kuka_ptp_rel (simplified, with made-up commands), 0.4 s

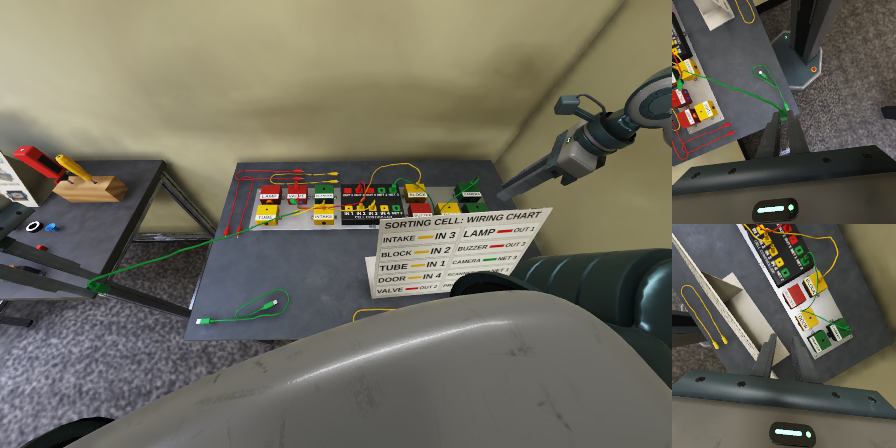R joints 110 113 -99 131 -86 89 -14, 318 -536 1095, 21 14 -97, 55 -84 0, 28. L joints 98 79 -84 135 -64 91 -65, 353 328 1151, -16 -25 -96, -84 55 0, 13. Torso joints 810. Base. Head -19 58. Camera 117 -23 1520, 49 -17 -85, -33 -95 0

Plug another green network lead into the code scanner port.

R: PTP_REL {A1 0.00, A2 0.03, A3 0.04, A4 0.07, A5 0.01, A6 0.03, A7 0.04}
L: PTP_REL {A1 -0.02, A2 0.21, A3 0.06, A4 0.04, A5 0.03, A6 0.07, A7 -0.15}
L: GRIP(0.0)
